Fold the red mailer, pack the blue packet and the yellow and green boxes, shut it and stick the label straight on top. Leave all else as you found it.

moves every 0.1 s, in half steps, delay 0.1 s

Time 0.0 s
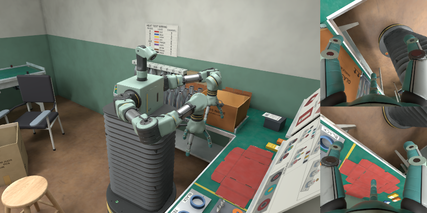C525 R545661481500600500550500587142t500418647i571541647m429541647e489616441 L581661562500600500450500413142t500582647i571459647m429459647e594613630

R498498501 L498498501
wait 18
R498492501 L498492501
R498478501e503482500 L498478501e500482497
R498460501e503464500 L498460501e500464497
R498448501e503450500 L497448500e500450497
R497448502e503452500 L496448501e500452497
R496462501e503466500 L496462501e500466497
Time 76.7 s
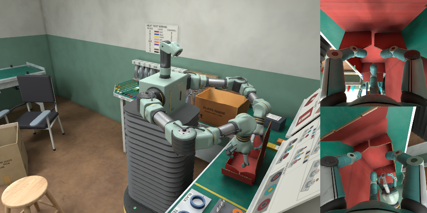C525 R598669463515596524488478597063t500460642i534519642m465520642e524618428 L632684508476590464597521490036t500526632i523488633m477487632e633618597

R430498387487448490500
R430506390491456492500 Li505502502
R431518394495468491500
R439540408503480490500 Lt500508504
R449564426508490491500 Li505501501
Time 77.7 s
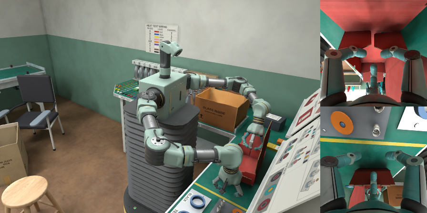C525 R581685435519594528455483588063t500460642i534519642m465520642e499624420 L631684507477590464597521490037t500526632i524488632m477487632e633618597

R557474585 Lt500510505i504500502
R559464586 Li504499502
R559466586
R557482585503500498500
R555496582505500496500 Lt500511505
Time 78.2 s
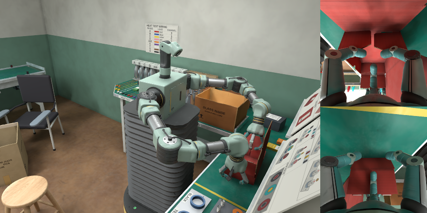C525 R592681451519594528455483587063t500460642i534519642m466519642e510625422 L632684508477590464597520490037t500526632i524488632m477487632e633618597

R551512577m500501500
R545526569500500500500m500501499 Li504499502
R536542555487500510500 Lt500511506i504498503
R528556544471500521500m493504502 Lt500511506
R519558531454500532500m489506505
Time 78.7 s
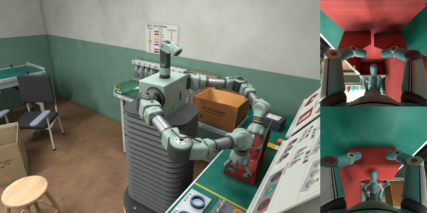C525 R600684464519594528455483588058t500460642i534519642m473516637e521627427 L632684507477590464597520490037t500527632i524487633m477487632e633618597

R511548517446500538500m492505504 Li503498502
R505526506455500531500
hold
Rm501499501 Lt500512506
Rm502498501
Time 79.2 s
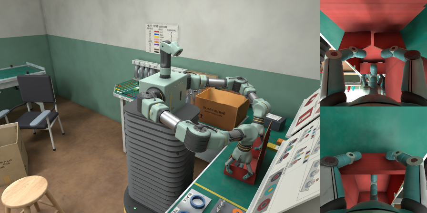C525 R602692467500600501456499590067t500460642i534519642m461523642e538622436 L632684508477590463597520490037t500526632i523486633m477487632e633618597

Rm503497500
Rm504497500
Rt500498502i502501502m502498501 Li505499502
R497494500484500500500t500490505i509506505m494503505 Lt500512506
R493486498466500502500t500490504i509506504m492504505
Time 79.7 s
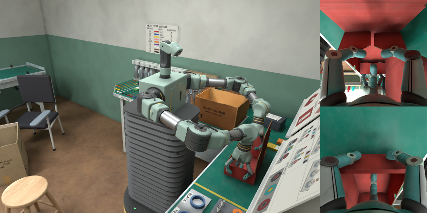C525 R602692467500600500456500590068t500459643i535520643m462522643e539622437 L632684508477590463597520490037t500526632i523487633m477487632e633618597

R492478499447500504500m492504504
R492474499437498504500m496502502 Lt500513506
R495474504434492504500i501500500
R499478506433484502500m501500500
R503482507439476500500m503498499
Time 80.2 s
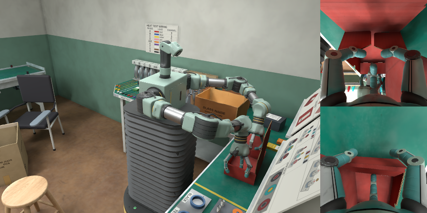C525 R601688466499594465454530584089t500450646i543525646m451528648e547613443 L632684508477590463597520490037t500527632i523487633m477487632e633618597

R507486505445466498500m505497499
R507490499460454498500m506496499 Li505498502
R511494491476444499500m507496499
R508498484490436500500m508495499
R500502477500432500500m510495499
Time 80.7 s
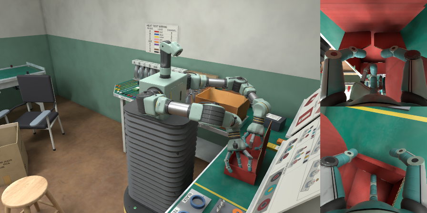C525 R603685466514579441436553555089t500450646i543525646m451528647e555605454 L632684508477590463597520490037t500527632i523487632m477487632e633618597

R494502479503446500500m511495499
R493502485503466500500m512496499
Rm513498499 Li505498503
Rm510501500 Lt500514506
R496498498t500504500i495497500m509500500
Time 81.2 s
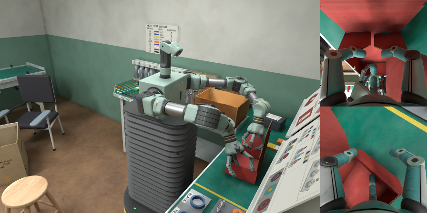C525 R603686463531579447423554535089t500449646i543525646m450524646e549603446 L632684508477590463597520490037t500527632i523487632m477487632e633618597

R496498498502498503500t500508500i491495499m513498500
Rt500510499i488493498m516496499
R499502496502496503500t500507499i493496499m514497499
R501508494502494503500t500504500i500500501m511498500
R501516492502490503500t500502500i505503501m509499500
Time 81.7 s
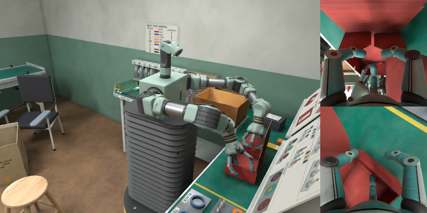C525 R604686463531579447423554535079t500452646i533519645m449526647e549603446 L632684508477590464597520490037t500527632i523487632m477487632e633618597

R499520493502488503500t500500501i506503501m508499500
R499518493502488503500i505503501m507500500
Rt500499500i504502500 Li505498503
Ri503502500m506501500 Lt500513506
hold
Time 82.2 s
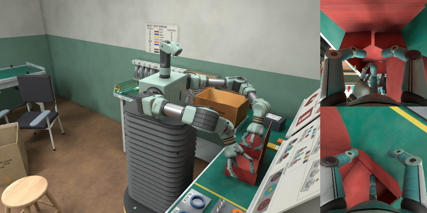C525 R604688462534579449422554531086t500451646i540523646m448526647e547605444 L632684508477590464597520490038t500528633i523487632m477487632e633618597

Rm506500500
Rt500504501i497498500m509498500 Lt500512506
Rt500506500i493496499m512496499
R496510498502490506500
R489516496502480506500t500505500i498499500m511497500e483500485
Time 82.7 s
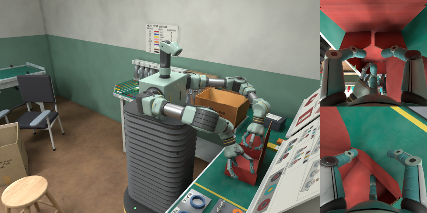C525 R604688462535579449422554530083t500450646i536521646m449526647e547605444 L632684508477590464597520490038t500528633i523487633m477487632e632618597

R487518493501472504500t500503501i502501501m508498500e472502474 Lt500512506i506498503
R487516490499466506500t500503501i504502501m508500500
R491510489498466504500t500505500
R494504489498466504500m503502500 Lt500511505
R497498493497470502500
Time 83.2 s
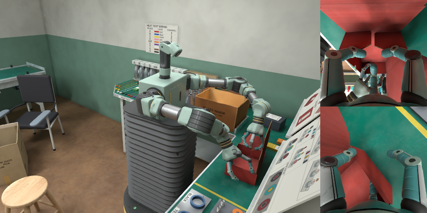C525 R602689460545577454419556515084t500447646i538522647m452523647e542605440 L632684508477590464597520490038t500528633i523487633m477487632e633619597

R496496495497472502500
R496496495497478502500t500504500i501501500
R496498495497484502500m506503500
R496500498i502501500m506503500
Rt500500501i503502500
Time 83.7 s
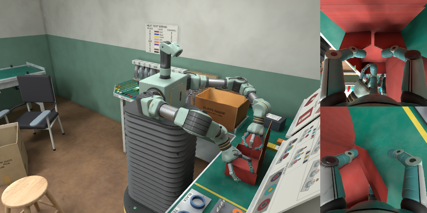C525 R603688459551576460418557502085t500451646i539523647m448523647e537604436 L632684508477590464597521490038t500527633i523486633m477487632e633619597

Ri503502500 Lt500511506
Rm508503500
Rt500504500i497498500m512501500
Rt500507499i492495499m516499499 Li506498503
Rt500510498i488493498m519497499
